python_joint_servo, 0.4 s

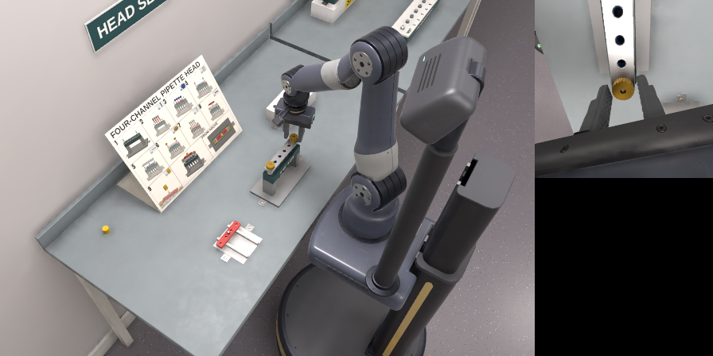R joints 18 19 110 -1 50 59, 375 -103 149, 0 -1 -100, 97 23 0, 34. Torso joints 549. Base. Camera -111 793 1262, 33 -51 -79, -84 -55 1
arm.servo_j([0.311, 0.329, 1.928, -0.012, 0.881, 1.037])
arm.gripper.move(0.034)
torso.move(0.549)
base.move(0.000, 0.000, 0.000)

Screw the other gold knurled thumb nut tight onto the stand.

arm.servo_j([0.317, 0.329, 1.931, -0.003, 0.877, 0.119])
